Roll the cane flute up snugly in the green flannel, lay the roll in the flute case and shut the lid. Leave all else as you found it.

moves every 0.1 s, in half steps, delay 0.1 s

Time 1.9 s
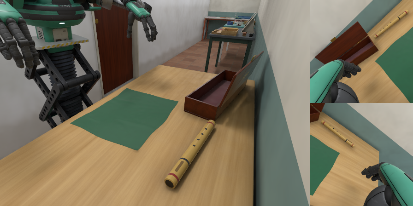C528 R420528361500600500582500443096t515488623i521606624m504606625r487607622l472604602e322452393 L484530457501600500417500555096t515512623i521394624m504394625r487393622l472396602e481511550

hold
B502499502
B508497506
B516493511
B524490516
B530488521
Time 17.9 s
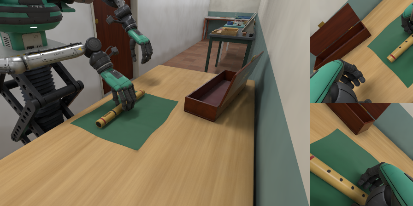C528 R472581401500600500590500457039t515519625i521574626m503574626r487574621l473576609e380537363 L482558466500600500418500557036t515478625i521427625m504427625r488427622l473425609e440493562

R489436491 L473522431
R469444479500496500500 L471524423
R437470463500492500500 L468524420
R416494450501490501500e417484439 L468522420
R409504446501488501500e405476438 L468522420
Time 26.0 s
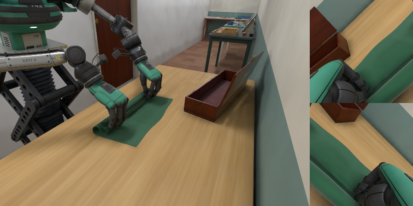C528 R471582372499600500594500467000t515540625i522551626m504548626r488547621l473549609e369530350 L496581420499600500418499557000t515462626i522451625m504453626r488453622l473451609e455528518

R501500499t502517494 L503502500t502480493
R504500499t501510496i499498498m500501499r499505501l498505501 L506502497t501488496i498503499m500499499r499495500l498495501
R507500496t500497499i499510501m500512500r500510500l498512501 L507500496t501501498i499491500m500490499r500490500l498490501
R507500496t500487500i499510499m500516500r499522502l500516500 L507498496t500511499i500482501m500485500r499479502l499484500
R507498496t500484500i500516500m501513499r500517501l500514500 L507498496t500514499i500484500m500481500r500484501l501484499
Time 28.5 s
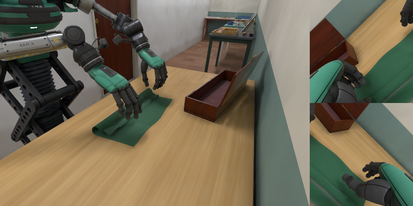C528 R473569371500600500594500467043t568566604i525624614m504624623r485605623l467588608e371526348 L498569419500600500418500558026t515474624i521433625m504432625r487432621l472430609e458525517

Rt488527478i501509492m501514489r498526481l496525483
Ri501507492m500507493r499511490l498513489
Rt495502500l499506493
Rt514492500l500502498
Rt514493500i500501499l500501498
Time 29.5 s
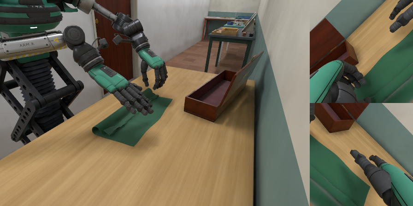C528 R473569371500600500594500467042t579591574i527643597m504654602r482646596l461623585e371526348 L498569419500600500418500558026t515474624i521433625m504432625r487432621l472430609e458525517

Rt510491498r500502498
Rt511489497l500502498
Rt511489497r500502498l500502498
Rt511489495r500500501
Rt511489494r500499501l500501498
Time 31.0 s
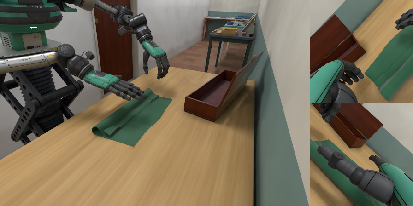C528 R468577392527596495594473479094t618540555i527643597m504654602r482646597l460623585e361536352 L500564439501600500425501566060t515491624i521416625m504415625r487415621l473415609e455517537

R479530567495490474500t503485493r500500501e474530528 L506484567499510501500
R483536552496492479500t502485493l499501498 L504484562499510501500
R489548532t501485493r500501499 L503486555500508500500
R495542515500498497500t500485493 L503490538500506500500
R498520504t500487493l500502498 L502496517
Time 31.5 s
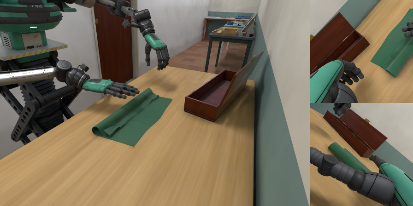C528 R464588408545589494589455488096t623515544i527643597m504654602r482646596l460622587e355544360 L501560457500600500431501573061t515491624i521416625m504415625r487415621l473413609e448506551

Rt500491495r500502498
Rt499493496 L500500500
Rr500500499l500501498
R501510499r500499502l500501498
R506530497500498500500t499496497r500497503
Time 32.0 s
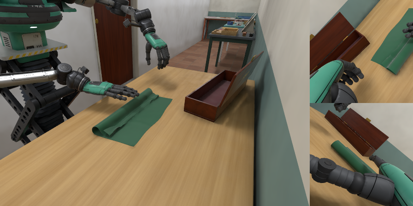C528 R464589408545589494588455489096t622502537i527643597m504654602r482648594l460623585e354545361 L501560458500600500432500573061t515491624i521416625m504415625r487415621l473413609e447504553

R506536497t500498497r500497504l499501498
R504526499t500499497r500498502
R506514497
R511510495t500499501l500502498
R520510489
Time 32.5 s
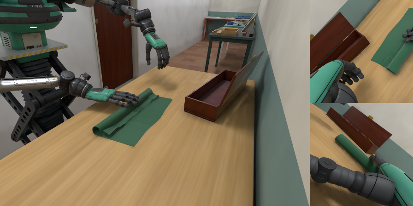C528 R465596407545589495588454489096t622500534i526644596m504654602r482645597l460622586e354547363 L501560458500600500432500573061t515491624i521416625m504415625r487415621l473413609e447504553

R531512484l500501498e526496498
R539512480l500501498
R537516481i501497504l499501498
R541504480i500499501l499501498
R539502480
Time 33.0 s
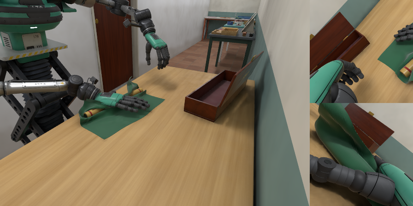C528 R475598403545589495589455489096t622502537i527644596m504654602r482645597l460624584e361546364 L501560458500600500432500573061t515491624i521416625m504415625r487415621l473413609e448504553

R537504481l500501498
R539502480t499497499l500502498
R540502478l500502498
R540502478t499497499
R540502481l500501498e532490505
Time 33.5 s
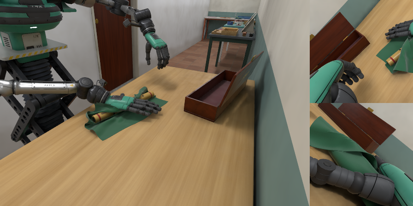C528 R485598397544589495589455489096t621499536i526643597m504654602r482645597l460624584e368545365 L501560458500600500432500573061t515491624i521416625m504415625r487415621l473413609e447504553

R540502478t500500498 L500500500
R537498481
R530490485l500501498
R519476491t501501499
R509460497499498499500l500501498
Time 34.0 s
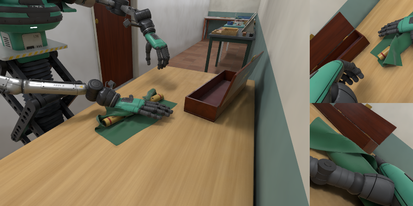C528 R495597393545589495589455489096t621499534i526643597m504654602r482645597l460623586e376542366 L501560458500600500432500573061t515491624i521416625m504415625r487415621l473413609e447504553

R490462504t500499500
R471478513t499495500l499501498
R453490523t499495500
R441494528l499502498e459508486
R438494531l500502498e461506488
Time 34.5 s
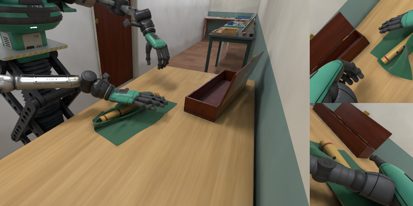C528 R490591395545589495589455490096t622501537i526643597m504654602r482645597l460621587e372541362 L501560458500600500432500573061t515491624i521416625m504415625r487415621l473413609e447504553

R444496528e463508491
R459498520l500501498e473506495
hold
hold
R501500501
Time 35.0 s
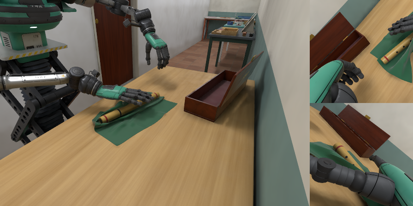C528 R477590401545589495588454490096t622501537i526643597m504654602r482645597l460622586e364542360 L501560458500600500432500573061t515491624i521416625m504415625r487415621l473413609e447504553

Rl500502498
hold
hold
Rl499501498
Rl499501498 L497500500
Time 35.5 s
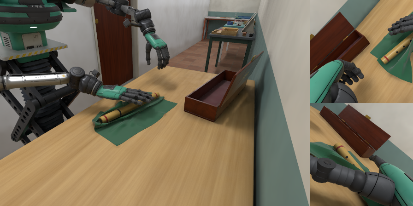C528 R478590401545589495589455490096t622501537i526643597m504654602r482645597l460623585e364542360 L501560458500600500432500573061t515491624i521416625m504415625r487415621l473413609e447504553

hold
Rl500502498
Rl500502498
R497500500
R490498507l500501498
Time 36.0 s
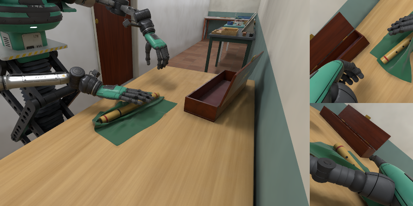C528 R478590401545589495589455490096t622501537i526643597m504654602r482645597l460624584e364542360 L500560458500600500432500573061t515491624i521416625m504415625r487415621l473413609e447504553

R481498512
R473498518
R467498520l500501498
R467496520500502500500
R468498522l500501498
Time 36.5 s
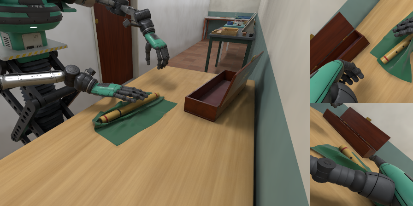C528 R472589405545589495589455490096t622501537i526643597m504654602r482645597l460622586e360544360 L500560458500600500432500573061t515491624i521416625m504415625r487415621l473413609e447504553

R470498521e487502498
R474498516l499502498
R486498511l499502498
R496498504
Rl500501498
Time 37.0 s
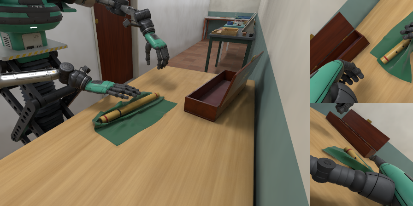C528 R465589410545589494588454489096t622501537i526643597m504654602r482645597l460623585e357545360 L500560458500600500432500573061t515491624i521416625m504415625r487415621l473413609e447504553

hold
R499498499
R497482497501504504500l500502498
R493462496503508511500l500502498
R490446496502510517500
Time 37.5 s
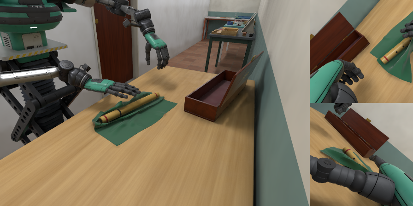C528 R465587409544590494589456488096t622501537i526643597m504654602r482645597l460622586e357544360 L500560458500600500432500573061t515491624i521416625m504415625r487415621l473413609e447504553

R489440494502512520500l499501498
R490442496504512518500l499501498e527488494
R490450496502512517500e528488495
R494470497l500502498
Rl500502498
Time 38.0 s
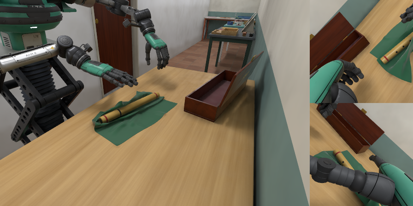C528 R461572408528596493593472477096t622501537i526643597m504654602r482645597l460623586e362541358 L501560458500600500432500573061t515491624i521416625m504415625r487415621l473413609e447504553

R500498500
R500498500501500501500l500501498
hold
R500500500500500500500
hold
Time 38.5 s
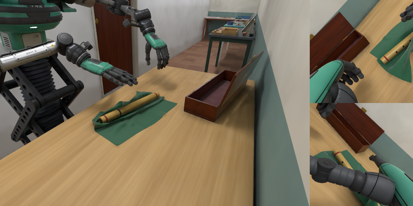C528 R461572408526596494593473476096t622501537i526643597m504654602r482645597l460623585e363541358 L500560458500600500432500573061t515491624i521416625m504415625r487415621l473413609e447504553

Rt496493514i499496506m500497503r500500501
Rt479484544i498485515m500489511r501494506l500501499
Rt453481565i496476521m500475518r503485514l503496505
Rt424487564i496469521m500462519r504471520l507490511
Rt418500543i497478512m500465513r504476515l509487513
Rr502484508l508486511
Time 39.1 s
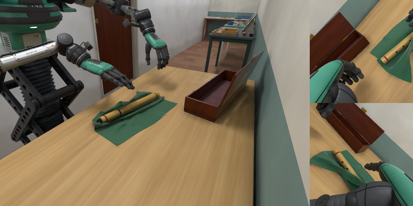C528 R461572408527596493593473476096t591484593i523623616m504635617r484635607l462621588e363541358 L500560458500600500432500573061t515491624i521416625m504415625r487415621l473413609e447504553

Rr501488505
Rt488503501
R500498500t493504501i500497501m500496500r501491502l502497502
R494494494501504504500t495509501i500492501m500491499r500489500l501493504 L490504493501500501500
R489492488504510510500t498512501i500489501m500488499r500488500l501491505 L479508487503500503500
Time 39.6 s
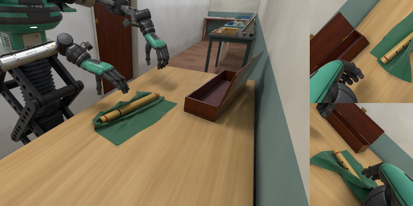C528 R461572408527596493593473476096t517488623i521605624m504606626r487607622l471605602e363541358 L500560458500600500432500573061t515491624i521416625m504415625r487415621l473413609e447504553

R485490484507514516500t500514501i500487500m500489500r500488500 L471514481504500504500
R482488481508516517500t500513500i500489500m500487500r500488500l500496502 L464516477506500506500
R479490478508516520500t500503500i500499500m500499500r500494500l500494503 L461516476507500504500
R479492478508516520500t500507500i500498500m500497500r500494500l500492503 L462516475506500503500
R481494480508516520500t500503500i500496500m500496500l500492502 L464518477504500504500
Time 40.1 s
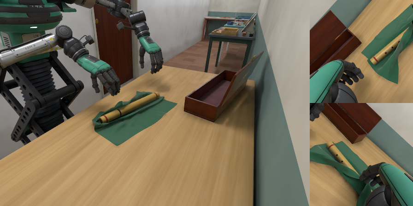C528 R457570404515599496592485465069t515505624i521589625m504589625r487589622l472596607e364541358 L494563454496600503432495573061t515491624i521416625m504415625r487415621l473413609e449508549

R481500480508518520500t500504500i500496500m500495500 L462518478506502506500
R481504480508518520500t500499500i500501500m500499500 L461516476506502506500
R481506480507516519500t500506500i500498500m500499500 L464516477504500504500
R482506481507514516500t500501500i500498500m499498500 L468516478504500504500
R485506484505512514500t500504500m500498500 L472512482e507510482
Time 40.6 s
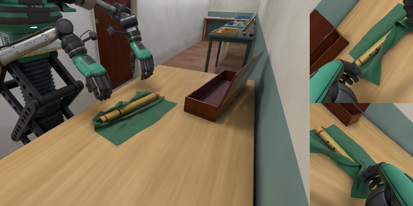C528 R450570398495600504586507449063t515509625i521587626m505587625r488585622l472587609e365541359 L482569447492599508432488573061t515491624i521416625m504415625r487415621l473413609e451514544

R490502490503508509500t500498500 L483506491501500501500
R497500497 L494502497
hold
hold
R500512500 L501512499
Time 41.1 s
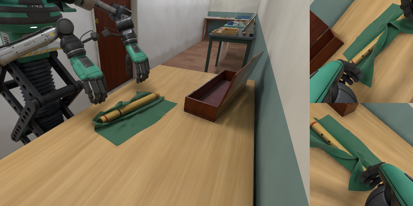C528 R448571396489599508582514444060t515510625i521585626m504585625r488585622l472587609e365541359 L478571445490599510433486573061t515491624i521416625m504415625r487415621l473413609e452515542

R500528500 L502528496
R499540501 L503540494
R499544501e489502500 L503542494
R499538501 L502538496
R499526499 L500526497
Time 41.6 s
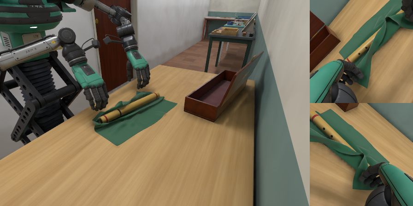C528 R448578396488599507582514444060t515510625i521585626m504585625r488585622l472587609e363542359 L479578444490599510433486573061t515491624i521416625m504415625r487415621l473413609e451519540

R497518500 L500518500
R499514501 L500514500
R500508500 L500508500
R497504500501498501500 L499504501
R490504496501492501500m499500500 L497504506501506501500
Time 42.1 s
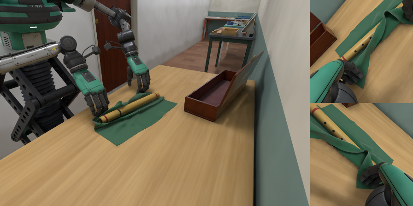C528 R447583396489599507582513444060t515510625i521584625m504585625r488585622l472587609e361543360 L479583443490599510433487573060t515491624i521416625m504416625r487415621l473413609e451520539

R482504493501484501500 L496504510501512501500
R475504488500478503500i500499500 L493504515501516501500
R468504487500474503500 L491504517501518501500
R465504484501470501500 L491504520501520501500
R464504482501468501500m500499501 L491504520501522501500m501500501
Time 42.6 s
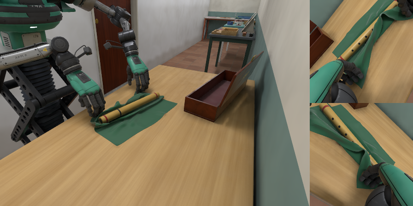C528 R443583394488599505590513458060t515510625i521585625m504585625r488585622l472587609e355540355 L478583446492599511441487580061t515491624i521416625m504415625r487415621l473413609e450518542

R464504482501466501500 L491504520501522501500
R462504481500466503500 L491504520501522501500i500499501
R462504481500466503500i499499500 L491504522501524501500
R464504482501468501500 L492504521501524501500
R468504484501470501500 L493504518501522501500i500501500m500501501
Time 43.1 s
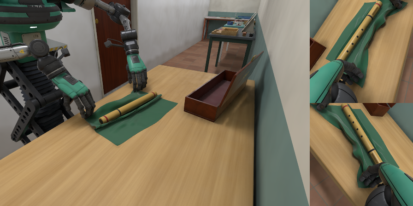C528 R433583389487599501598513487059t515510625i521585625m504584626r488585622l472587609e343531346 L477583451495599512459487590062t515491624i521414626m505415625r487415621l473413609e449514547

R471504484500472503500i500499500 L494504517501520501500i500502500
R475504485500474503500m501501500 L494504514501516501500m499501501
R479504487501480501500 L495504513501512501500
R487504493501488501500i501500500 L496504510503508503500
hold
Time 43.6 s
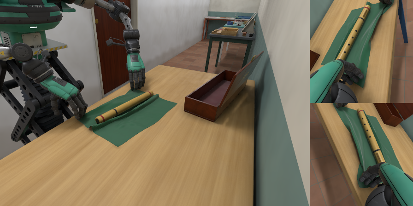C528 R427583385487599498598513512060t515510625i520584625m504585625r488585622l472587609e336522341 L475583454497599512475488596061t515491624i521416626m504415626r487415621l473413609e448511549

Lm500501500
Rm499499500
Ri500501500
R496504498 L496504507m501500500
R494504497500498503500 L490504512501502501500
R492504494 L488504517501504501500
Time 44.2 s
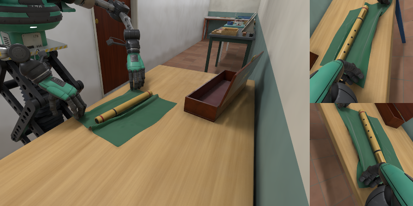C528 R426583385487599498598513514060t515510625i521584625m504585625r488585622l472587609e335521341 L475583455497599513476487596061t515491624i521416626m504416626r487415621l473413609e448511550

R490504496500496503500m500499501 L488504520503504500500
R490504496 L488504517503504500500
R492506497500498503500m500498501 L490504515i500500499
R493506498m500497500 L494504511
hold
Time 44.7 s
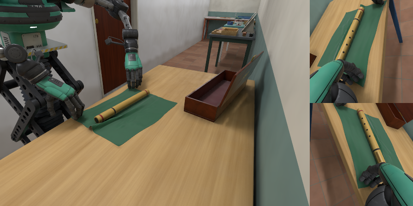C528 R425583384488599498598513517061t515510625i521585625m504586625r488585622l472587609e334520340 L472583458498599513479487597062t515491624i521415626m505414625r487415621l473413609e446508553

Rm500496500 Lm499503500
Li500500501m499504500
R496502498t500502500i500497500r500497500l500497500 L498502504t500497500i500504501r500503500l500503500
R497490497t500508500i500491500m500491500r500492500l500491500 L500488503t500491500i500510500m500508500r500509500l500509500
R501476499499502501500t500511500i500488500m500488500r500488500l500489500 L501474499501498501500t500488500i500512500m500512500r500511500l500511500
R513468505499512499500t500501500i500499500m499500500r500495500l500496500 L502466484497488500500t500498500i499500500m500501500r500505500l500504500
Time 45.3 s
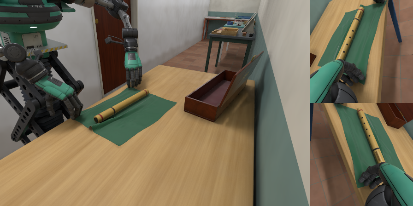C528 R424582384487599498598514517051t515514625i521579625m504580625r488580622l472580609e334519340 L472581459497599513479486597051t515486624i521422625m504419625r487421622l473419609e446507553

R524468510499524496500t500506499i500497500m500499500r500495500l500496500 L502468473496474498500t500494500i500502500m500502500r500504500l500504500
R534472515499530493500t500502500i500497500m500496500l500499500e530524508 L499474465494466497500t500498500i500503500m500504500
R536476518499534493500t500504500m500495500 L500478459493464496500t500496500i500505500m500505500
R538482516500534492500t500499500i500499500m500499500 L501484458493464496500t500499500i500501500m500501500
R538488516500534492500t500506499i500497499m500499499 L501488458493464496500t500493499i500503499m500501499
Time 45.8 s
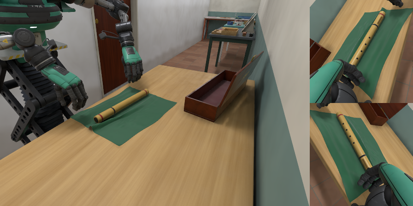C528 R432574388492600500599508492038t515520624i521573625m504574625r488573622l472575609e340524341 L472574450497600507454492588038t515480624i521427626m504426625r487426622l473425609e447509551

R536496518499536493500t500501500i499500500m500498500 L500496456494464497500t500499500i500501500m500502500e514534465
R536502518497534491500t500505500i500497500m500498500 L500502459494464497500
R534504515497530491500t501508499i500496500m500497500 L501504463493466496500i500499500
R527502513497526494500t500499500i500501500m500499500 L501502469496472496500
R515500510500516497500 L499500482497484497500
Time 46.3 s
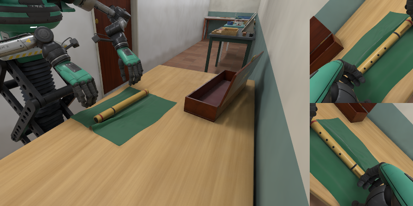C528 R441574391499600500593501464031t515525624i521570625m504573625r488573622l472575609e350535349 L472574440499600501429498571035t515478624i521428625m504427625r487427622l473425609e449519542

R506500503m500501500 L499500493
hold
hold
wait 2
R499524501 L500524500
R496546501 L499546499
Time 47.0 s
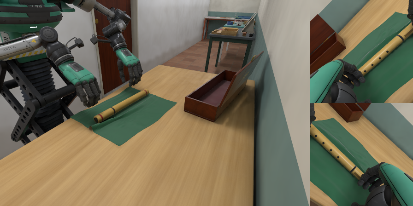C528 R443574392500600500591500458036t515522624i521573625m504573625r488573622l472575609e353537352 L472574438500600500425500566036t515478624i521428625m504428625r487427622l473425609e450522540

R497546500 L497546500
R500534500 L497536500
R500526500 L500524500
R500518500 L500516500
R500508500 L500508500
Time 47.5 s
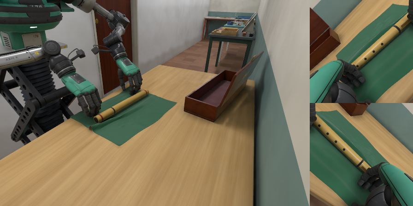C528 R443584393500600500591500458036t515522624i521573625m504573625r488573622l472575609e350539354 L472584437500600500425500566036t515478624i521428625m504428625r487427622l473425609e448525539

L499506501
hold
Ri501500500 Lt501501500
Rt500502500i501498500m500498500r500497500l500497500 Lt501497500i500502500m500502500r500503500l500503500
Rt500505500i500496500m500496500r500495500l500495500 Lt501495500i500504500m500505500r500505500l500505500
Rm500496500r500495500l501495500 Lr500505500
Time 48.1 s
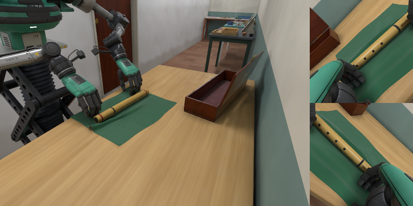C528 R443584393500600500591500458035t515521624i521572625m504572625r488572622l472574609e350540354 L472584437500600499425500566034t515478624i521429625m504429625r487428622l473427609e448525539

Ri500496500m500496500r500495500l501495500 Li500504500m500504500r500505500l500505500
Rt501504500i500496500m500496500r500495500l500495500 Lt500495500i500504500m500504500r500505500l500505500
Rt501504500i500496500m500496500r500495500l500495500 Li500504500m500504500r500505500l500505500
Ri500496500m500496500r500495500l500495500 Lt500495500i500504500m500504500r500505500l500505500
Rt501505500i500496500m500496500r500495500l500495500 Lt501494499i500504500m500504500r500505500l500505500
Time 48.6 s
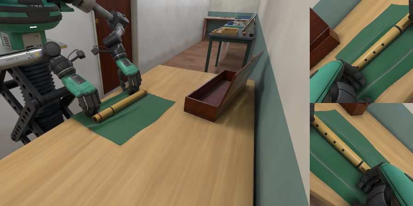C528 R443584393500600500591500458026t514525624i521566625m504566625r488564622l472567609e350540354 L472584438500600500425500566025t514475625i521434625m504435625r487435622l473434609e448525539

Ri500496500m500496500r500495500l500495500 Lt501493499i500504500m500504500r500505500l500505500
Rt500505500i500496500m500496500r500495500l500495500 Lt501494500i500504500m500504500r500505500l500505500
Rt500505500i500495500m500496500r500495500l500495500 Lt500496500i500504500m500504500r500505500l500505500
Rt500506500i500495500m500496500r500495500l500495500 Lt500496500i500504500m500504500r500505500l500505500
Rt500506500i500495500m500495500r500494500l500495500 Lt500495500i500504500m500505500r500505500l500505500
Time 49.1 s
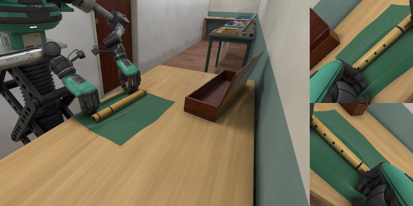C528 R443584393500600501591500458015t515530625i521560625m504559625r488556622l472558609e350540354 L472584437500600499425500566012t515468624i521441625m504441625r487444622l472442609e448525539

Rt500506500i500495500m500495500r500494500l500495500 Lt500495500i500505500m500505500r500505500l500505500
Rt500506500i500494500m500495500r500494500l500494500 Lt500494500i500505500m500505500r500505500l500505500
Rt501507500i500494500m500495500l501495500 Lt500493500i500505500m500505500r500505500l500505500
Rt501507499i500494499m500495500 Lt500493499i500505500m500505500
Rt501508499i500493498m500495500 Lt500491499i500506499m500505500
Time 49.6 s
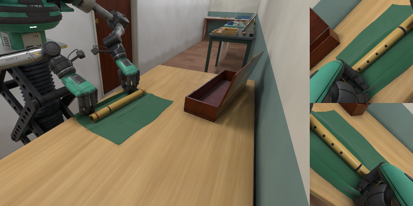C528 R443584393500600501591500458000t514537625i521553626m504552625r487548622l472550609e350540354 L472584437500600499425500566002t515465625i521446626m504449625r487452622l472450609e448525539

Rt500508500m500495500 Lt500491499i500507498m500504500
Rt501507498i499497499m500499499
Rt501513495i499493498m500497498 Lt501490497i499506498m500502499
Rt502519492i498489496m500495497 Lt502484495i499508497m500504498
Rt502519493i499489496 Lt502480493i498511496m501506497
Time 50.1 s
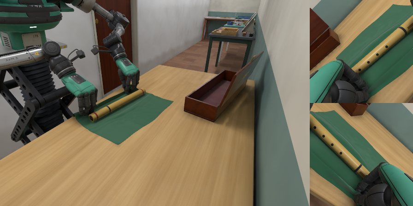C528 R443584393500600501591500458000t514539626i521551626m504549626r487547622l473549609e350540354 L472584437500600499425500566000t514462626i522449626m504451626r487453622l472451609e448525539

hold
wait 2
R502494496 L506494500
R504478493 L509478497
R512468492m501496498e516490490 L511468495
R513466490 L513466493
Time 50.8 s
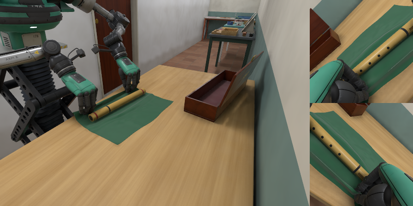C528 R443582392500600501591500458000t514539625i522550626m503548625r487547622l473549609e351539353 L473582437500600500425500566000t515462626i521450626m505451626r487453622l472451609e448525539

R514468489 L516468490
R519470488 L519472488e516488488
R526480481 L529480484
R535488475 L536488477
R539496474 L539494474
